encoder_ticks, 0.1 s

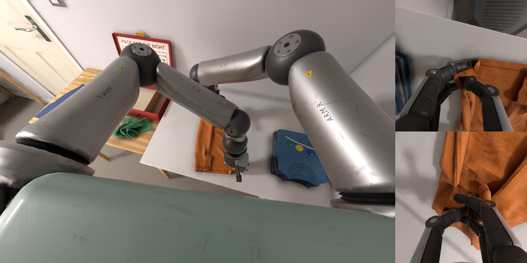R joints 98 -10 -133 67 -72 11 53, 598 -69 48, 15 -38 -91, -37 84 -40, 0, tips 0 1 141, 23 -3 142, 0 17 149, -23 -3 142. L joints 89 -3 -110 109 -57 -13 110, 322 -143 38, -1 -26 -97, -2 97 -26, 0, tips 0 4 142, 23 2 142, 0 -14 148, -23 -5 144. Torso joints 737. Base. Camera 123 8 647, 50 6 -86, 12 -99 0
3167,1931,537,2811,1230,2170,2646,0,0,1,141,23,-3,142,0,17,149,-23,-3,142,3056,2011,795,3287,1399,1905,3298,0,0,4,142,23,2,142,0,-14,148,-23,-5,144,737,0,0,2048

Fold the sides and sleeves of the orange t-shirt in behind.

3165,1939,542,2820,1239,2165,2650,0,0,13,133,23,-4,141,0,-5,141,-23,-4,142,3063,2022,788,3302,1406,1904,3298,0,0,-12,133,23,3,141,0,4,141,-23,2,141,740,0,0,2048
